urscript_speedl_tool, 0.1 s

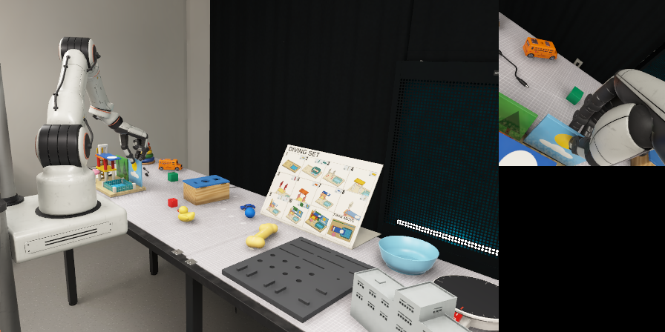R -510 447 1806, 5 100 7, 74 -8 67, 1, tips 21 54 176, 34 77 178, 8 77 178, -15 61 79, -31 59 72. Base. Camera 587, 1 25 97, 100 -3 0

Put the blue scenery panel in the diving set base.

speedl(in_tool([-0.017, 0.001, 0.017, 0.00, 0.00, 0.00]), a=5)
rq_move(255)
set_thumb([0.000, 0.000, 0.000])
set_index([0.000, 0.000, 0.000])
set_middle([0.000, 0.000, 0.000])
set_ring([0.000, 0.000, 0.000])
set_little([0.000, 0.000, 0.000])
set_base([0.000, 0.000, 0.00])
